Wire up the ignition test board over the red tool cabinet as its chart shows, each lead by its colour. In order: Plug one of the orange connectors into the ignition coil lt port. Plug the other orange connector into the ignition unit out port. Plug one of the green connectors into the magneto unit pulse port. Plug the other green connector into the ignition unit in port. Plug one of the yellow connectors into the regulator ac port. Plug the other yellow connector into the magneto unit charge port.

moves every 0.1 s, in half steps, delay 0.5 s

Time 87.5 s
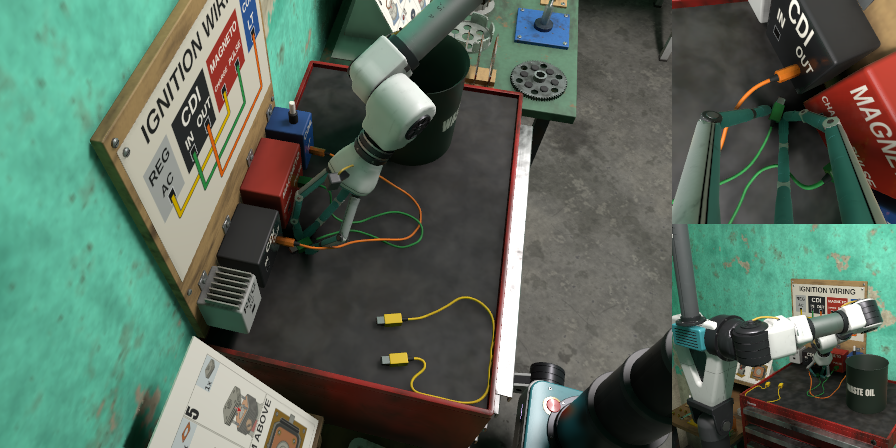C556 R485712384447582479463500593012t500473700i506501702m497501701e585607446

R527478492t500513497i478490490m520490491
R533456489
R531436489
R521414488
R513402487500502498500e519446510
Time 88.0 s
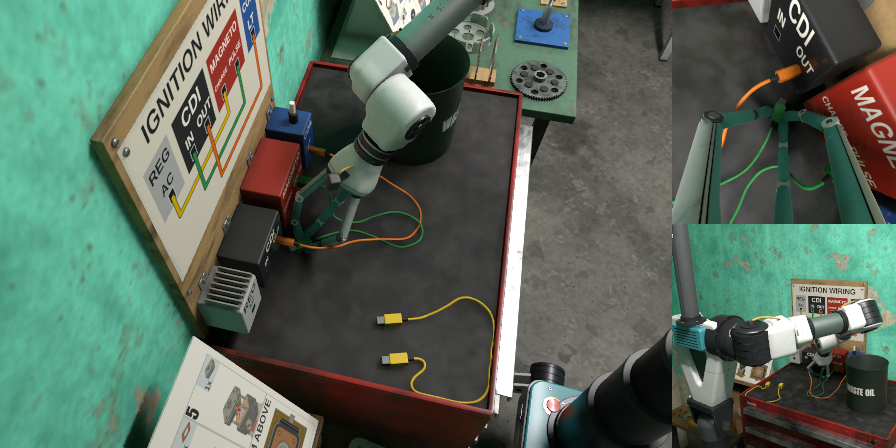C556 R486712384447582479463500593009t500475699i505500701m497500700e586607446

R504412478502512498500e501440490
R501434464502524498500e481436465
R498462448502536498500e461446443
R495478438502544498500
R494488434504548500500
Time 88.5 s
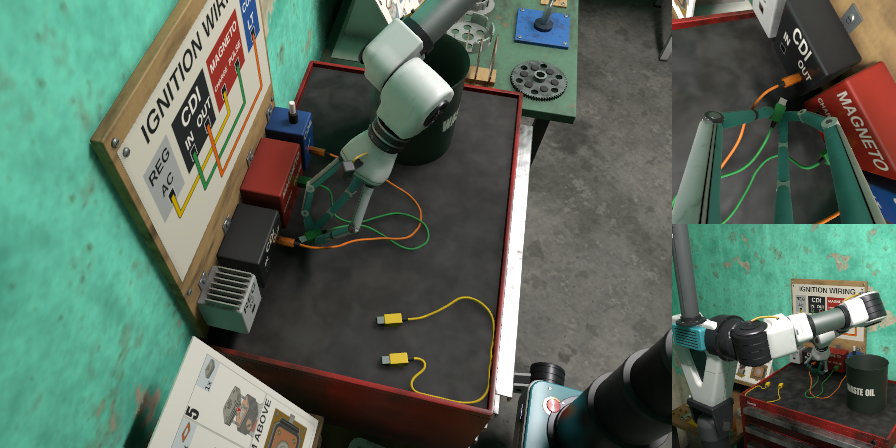C556 R491697382446582479463500593009t500475699i504500701m497500700e589599449

R494492432504550500500
R492492432504552500500
R492492432502552500500
R493494436502550500500
R493500442502544500500
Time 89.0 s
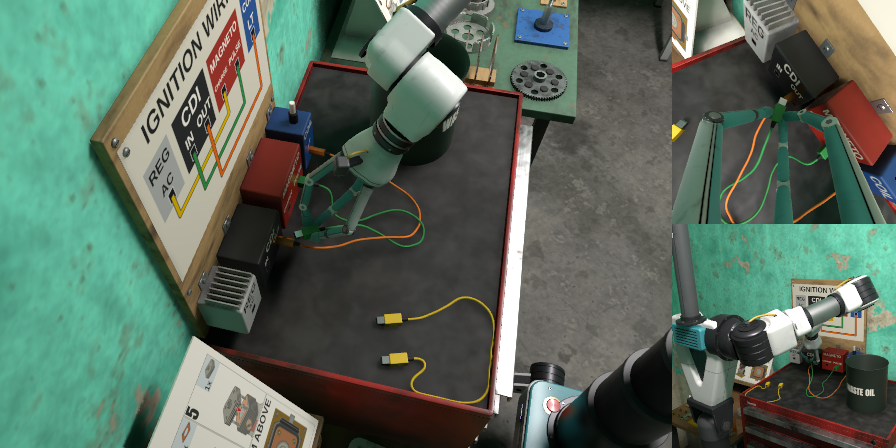C556 R490691375445583492485500599009t500475699i504500701m497500700e582588438

R486516459502532500500
R482534475502520500500
R481538490
R486534497
R492520499
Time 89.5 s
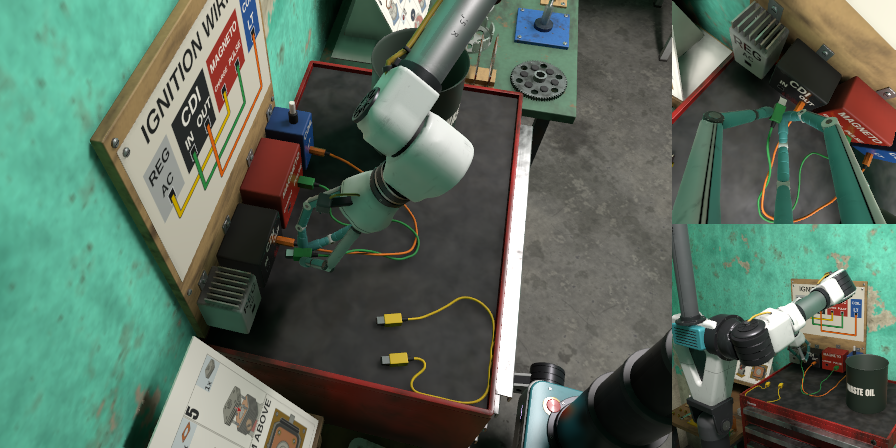C556 R488690363446583512519498598009t500475699i504500701m497500700e571586418

hold
R500504498
hold
hold
hold
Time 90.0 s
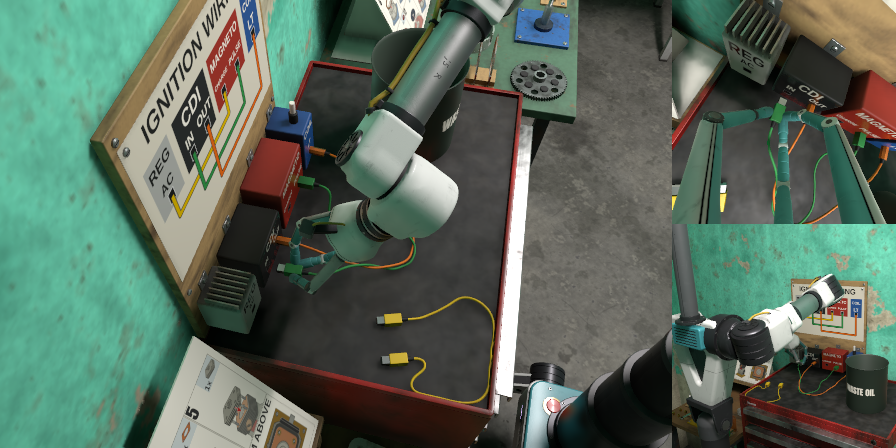C556 R485697361447583518527497596009t500475699i504500701m497500700e567591411

R496498498500504500500
R490498499500508500500
R484498499500508500500
R484498499500508500500
R486498501
R488498501
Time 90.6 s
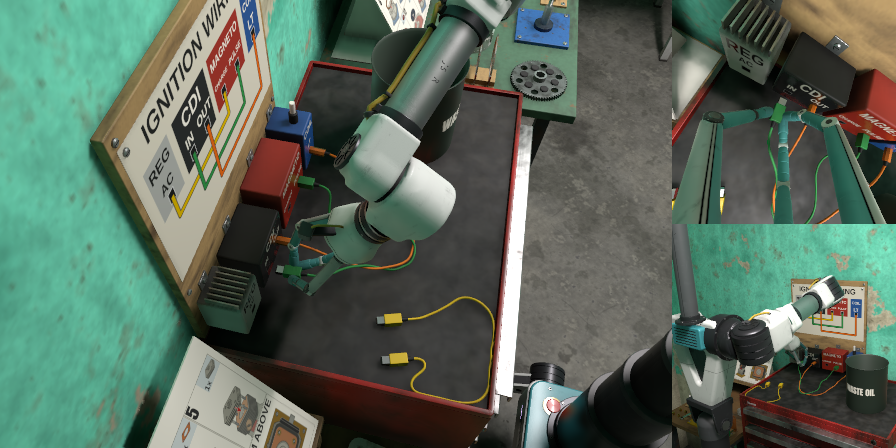C556 R484698361447583518527497596009t500475699i504500701m497500700e567592411

R488498501
R488498501
hold
Rt500513496i478489489m521489490
Rt500515496i476488488m524488488
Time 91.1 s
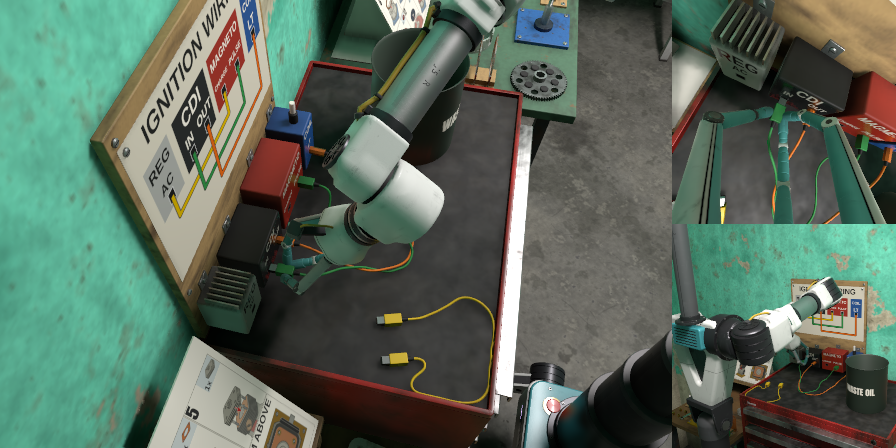C556 R481698362448583520532497595009t500475699i504500701m497500700e566593409

Rt500517495i473486486m526487486
Rt500518495i472486485m527486486
hold
R494498501500504502500t500529489i459478473m540478474
R486498501500510502500t500544480i444469455m555470456
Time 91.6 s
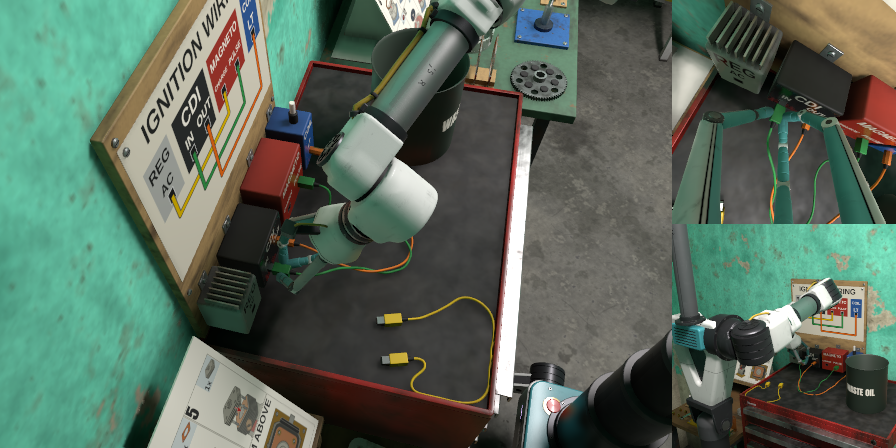C556 R480698362448583520532497595008t500476698i504500700m496500700e566594409

R478498504502512502500t500545480i443469454m556469455
R472498506502510502500
R467498509m556468455
R465498511500504502500t500542481
R465496513m557467454
R467496513
R481498510
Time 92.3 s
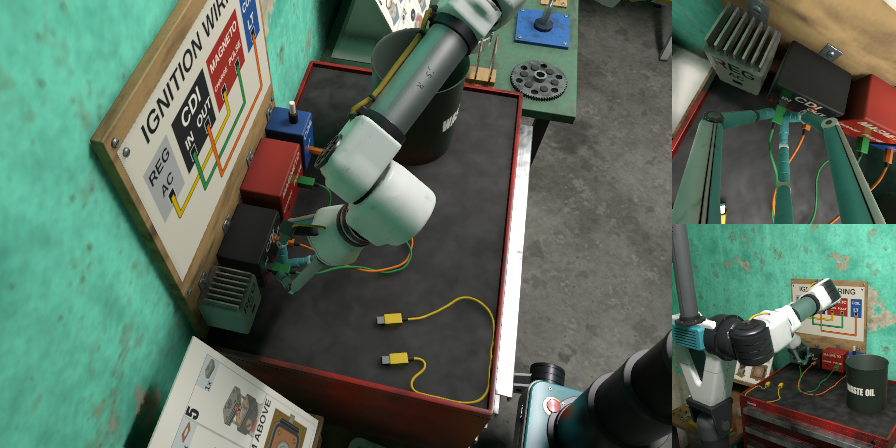C556 R479698362449583522535497593006t500479697i503501700m497502700e565595407

R501498506i449467457
R510498503e502486502
R512498503
hold
hold
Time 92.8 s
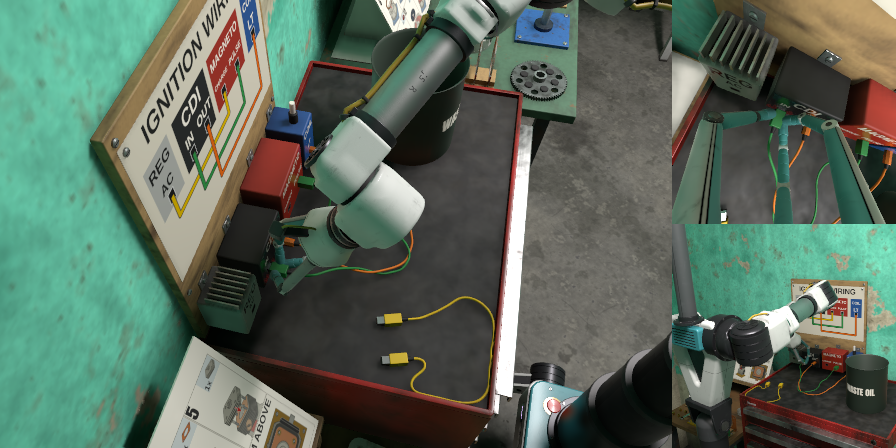C556 R477698362450583523536497593009t500480696i497503698m492503701e564596406

hold
hold
Rt500485500i504500499m504500497
Rt500481500i509503501m499503499
Rt500481500
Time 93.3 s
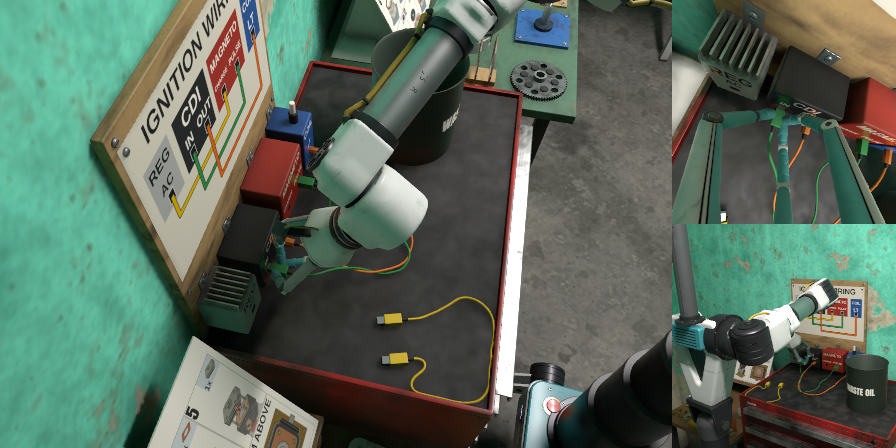C556 R478698362449583523537497593007t500479696i499502698m493502701e565594406

hold
R502498496t500501502
Rt500506502
Rt500506502
Rt500503501
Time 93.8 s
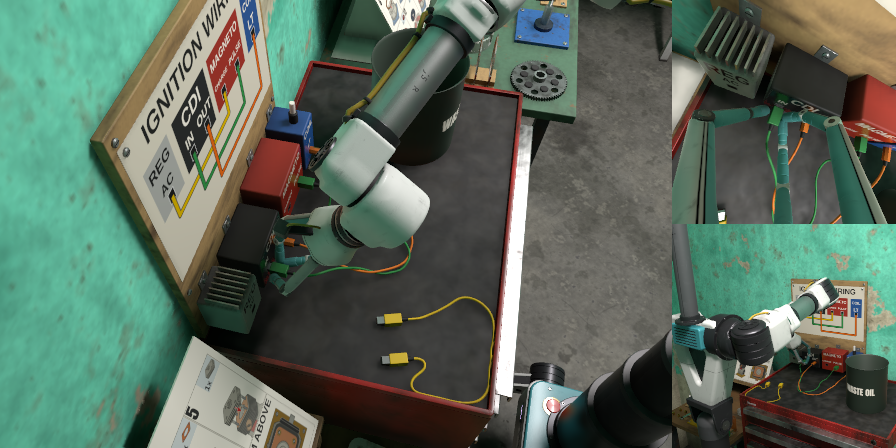C556 R478698363449583523538497593023t500461696i506503699m493503699e565594407

hold
Rt500500501
hold
hold
R508498497502502504500
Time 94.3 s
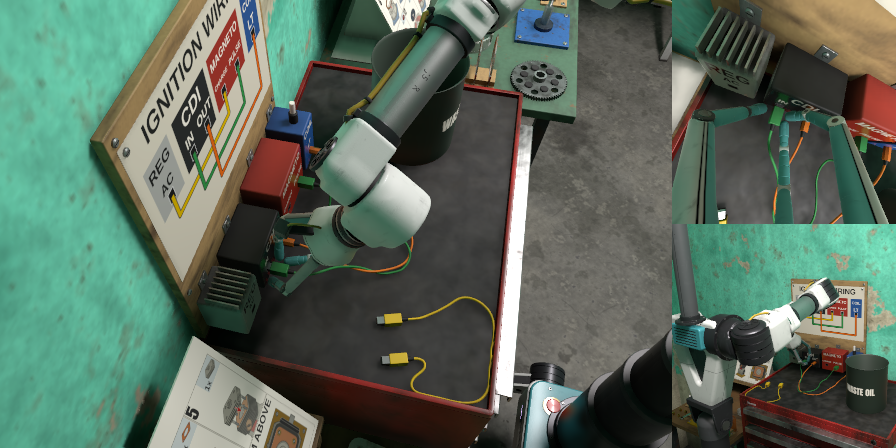C556 R478698363449583523538497593023t500464700i508504699m493504699e565594406

R514500497505504510500
R520504494508506519500
R525508490512510525500
R525512488515512529500
R525512484515512531500
R523512486515512533500
R523512484513512533500
R519510482513510529500
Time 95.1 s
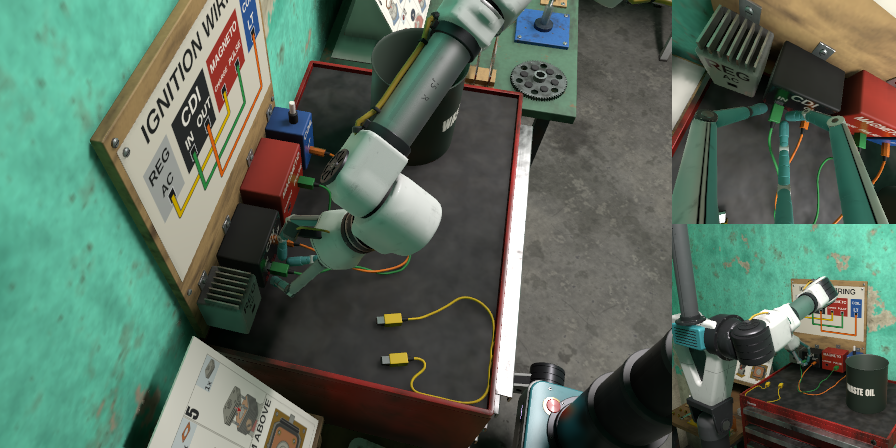C556 R480698363443578527540497591023t500464700i508504699m493504700e565592404

R514506479510508525500e488536453
R508502477508506517500e491536469
R504498478505506514500e495534484
R503496484e495528488
hold
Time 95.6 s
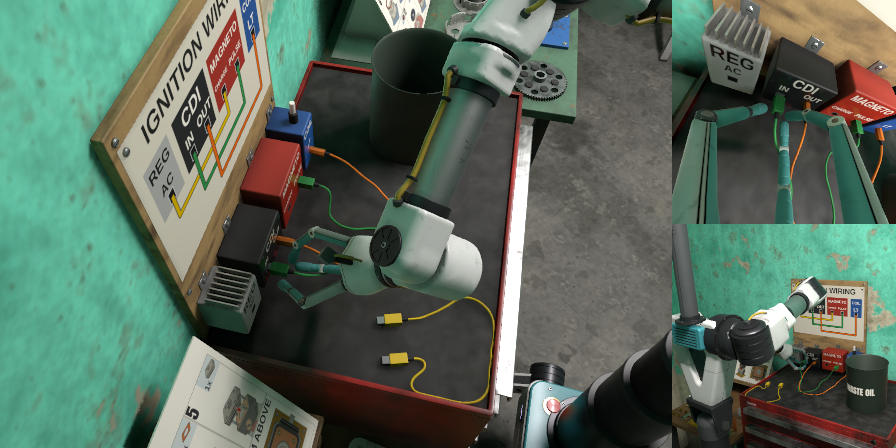C556 R484700361431561539548499588022t500464700i508504699m493504699e562594392

hold
hold
hold
Rt500518501i502501500
hold
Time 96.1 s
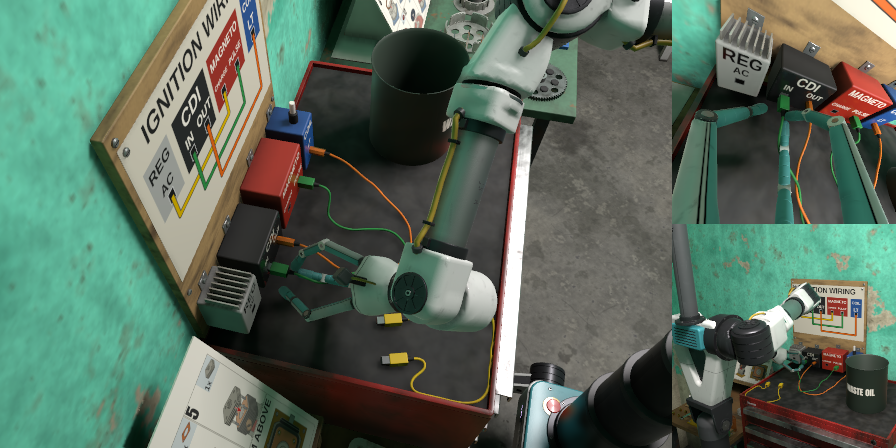C556 R484699358427553544551500586022t500464700i508504699m493505699e561600388

Rt500519500
Rt500511499
hold
hold
hold
Rt500502499
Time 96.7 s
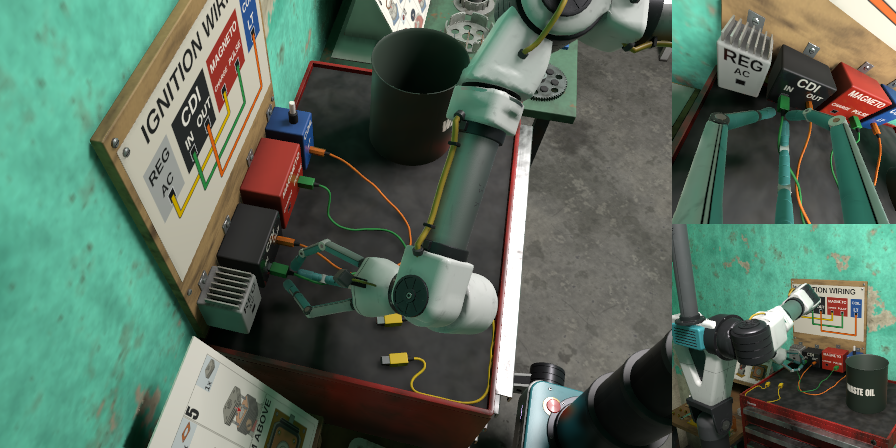C556 R484699358427553544551500586010t500485700i509505699m493505699e561600388

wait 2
R498496498t500502499
R494496501
R488498505
R483498508
R479498512t500499501
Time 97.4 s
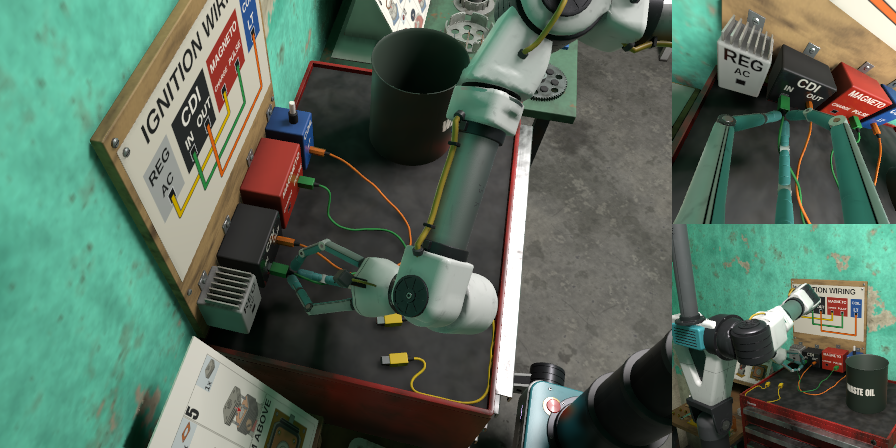C556 R484699358427553544551500586007t500489699i509505699m493505699e561600388

R473496516t500497503i502499502
R467496519t500493504i504498502
R464496521t500489506i506497503
R468498521t500485505i508496502
R468498521t500481506i510495502
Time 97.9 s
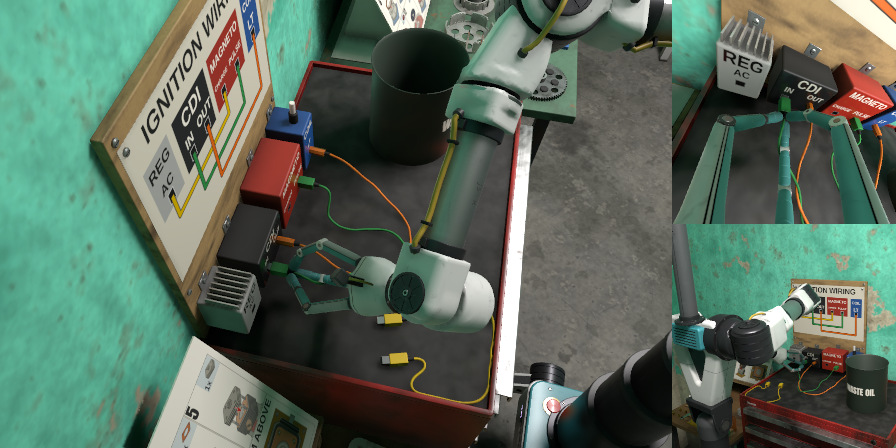C556 R483700359427554543551500586006t500492698i508506699m492506700e561600388

hold
hold
hold
R487500507
R504500498
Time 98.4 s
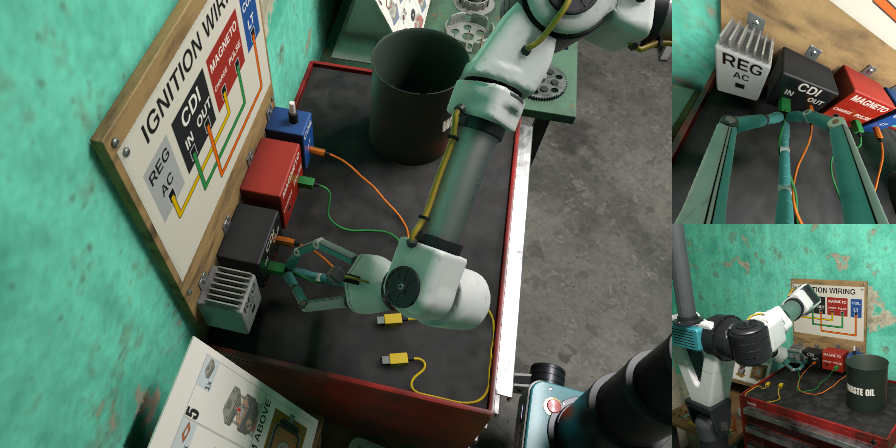C556 R482699359428554542550500586005t500492699i507505699m492505700e561601389

R507500493
Rt500500499i500504500
Rt500508495i497507499
Rt500511496i496509499
Ri498503499
Ri501498500
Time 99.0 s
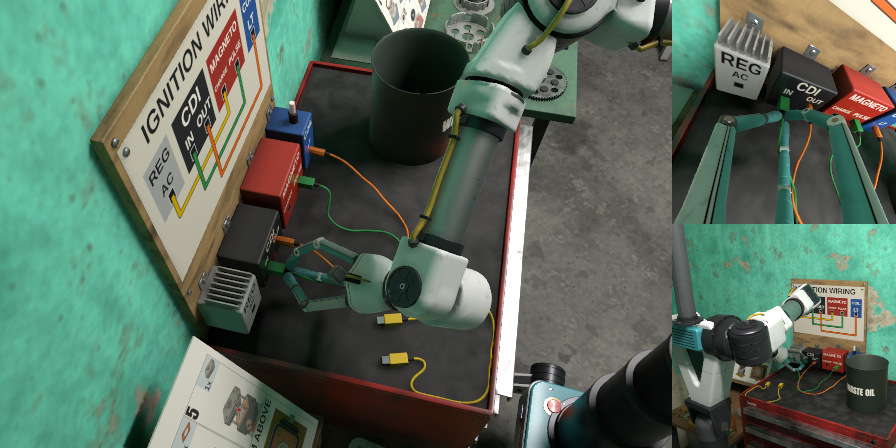C556 R483699359427554543551500586009t500487701i511502700m493505700e561600389

Ri502495501
hold
R504496496
hold
hold
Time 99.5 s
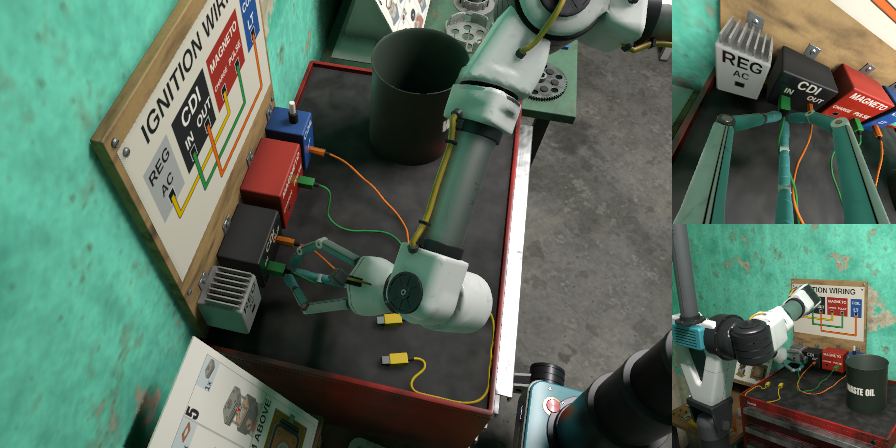C556 R483699359427553543551500586009t500489700i508510699m493505700e561601388

hold
Rt500486500i498499500
Rt500482500
Rt500481500
Rt500487500
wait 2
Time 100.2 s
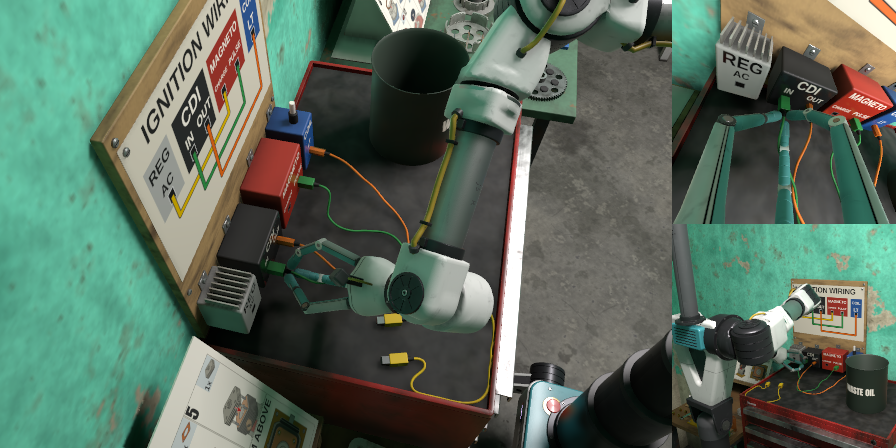C556 R483699359427553543551500586010t500486700i509505700m493505700e561600388

hold
hold
hold
R514484495
R524468494
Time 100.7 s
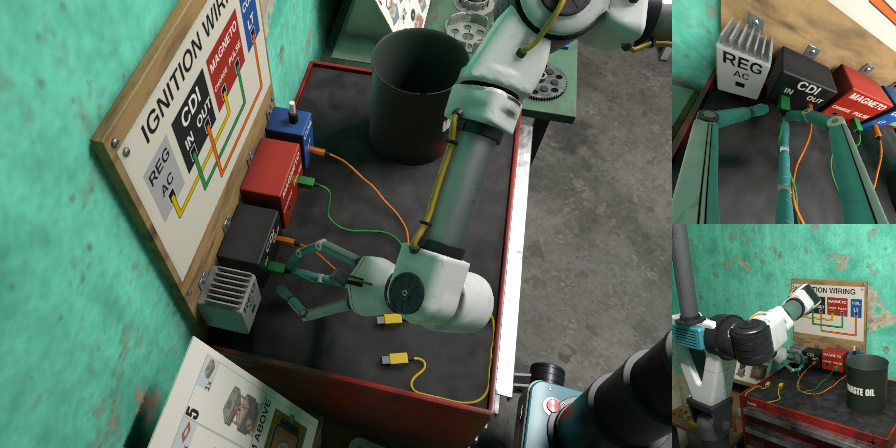C556 R483699359427553543551500586023t500465700i508505700m493505700e561600388

R541454486500496498500
R556452479500488496500
R575462463499478492500
R592476450499468488500
R605486441497460484500e514450523
R609488436496456482500
R611490434496456482500
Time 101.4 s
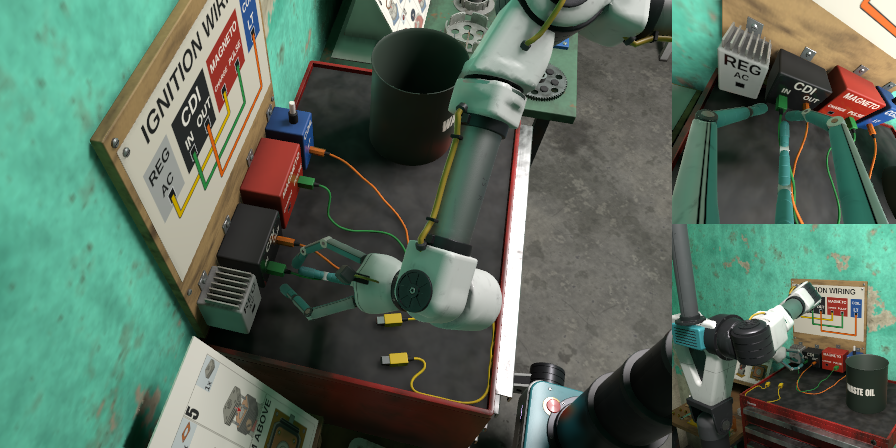C556 R488694357427554542549500587023t500465700i508505700m492505700e562595390

R611492434496456482500
R609492434496456482500
R607494437494458482500e514468519
R594500444497462484500
R574514453497468486500
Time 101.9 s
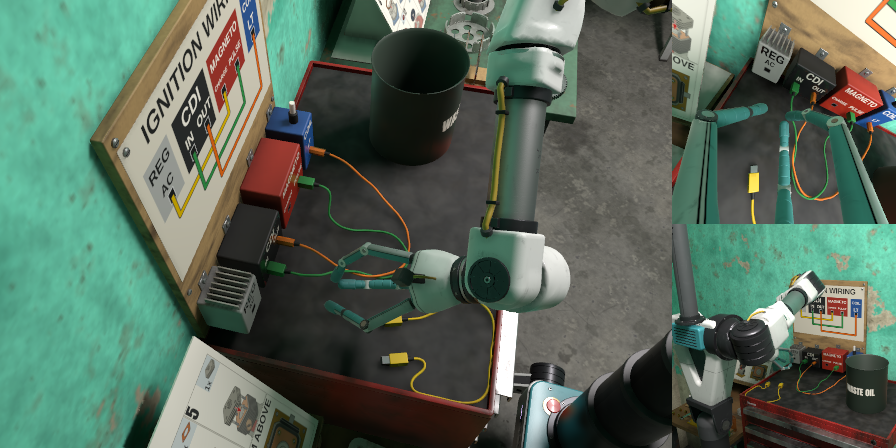C556 R507691345424562521525498597023t500465700i508505700m492505700e564585395

R543534468497478490500
R519550482
R503550494
R498540498
R498522498
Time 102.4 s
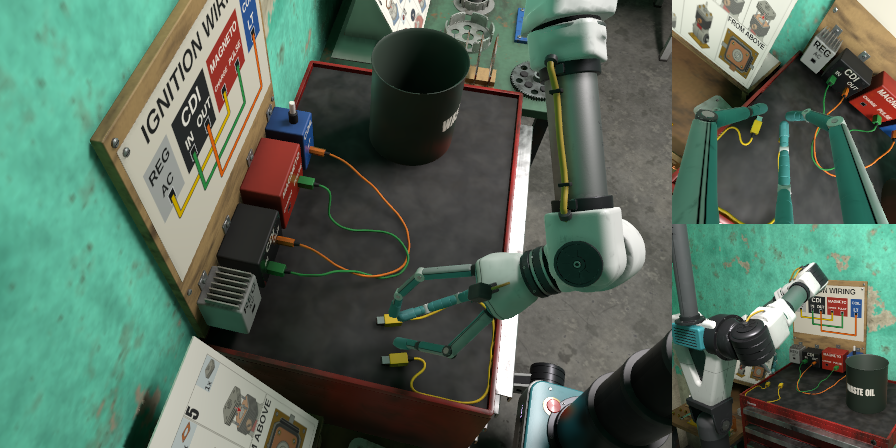C556 R526691333428569500500499600023t500465700i508505700m492505700e566580397

R500512498
hold
hold
hold
hold
